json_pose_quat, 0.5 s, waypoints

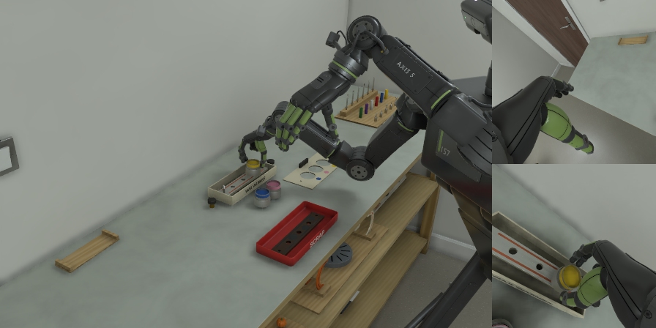R 418 -591 70, 0 -1 -100, 58 -81 1, 57, tips 15 11 124, 24 83 126, 6 83 126, -10 40 66, -21 39 60. L 534 44 450, 0 0 -100, -100 0 0, 96, tips 15 12 123, 21 -106 124, 4 -106 125, -13 -107 122, -28 -104 102. Base. Camera 965 909 885, -29 -84 -46, -95 33 0
{"right": {"position": [0.418, -0.591, 0.070], "rotation": [0.006, 0.952, 0.305, -0.003], "gripper": 0.057, "thumb": [0.015, 0.011, 0.124], "index": [0.024, 0.083, 0.126], "middle": [0.006, 0.083, 0.126], "ring": [-0.010, 0.040, 0.066], "little": [-0.021, 0.039, 0.060]}, "left": {"position": [0.534, 0.044, 0.450], "rotation": [0.000, 0.707, -0.707, -0.001], "gripper": 0.096, "thumb": [0.015, 0.012, 0.123], "index": [0.021, -0.106, 0.124], "middle": [0.004, -0.106, 0.125], "ring": [-0.013, -0.107, 0.122], "little": [-0.028, -0.104, 0.102]}, "base": [0.000, 0.000, 0.000]}

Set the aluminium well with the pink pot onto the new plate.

{"right": {"position": [0.406, -0.522, 0.097], "gripper": 0.058, "thumb": [0.015, 0.010, 0.124], "middle": [0.007, 0.084, 0.126], "ring": [-0.010, 0.040, 0.067], "little": [-0.021, 0.039, 0.059]}}
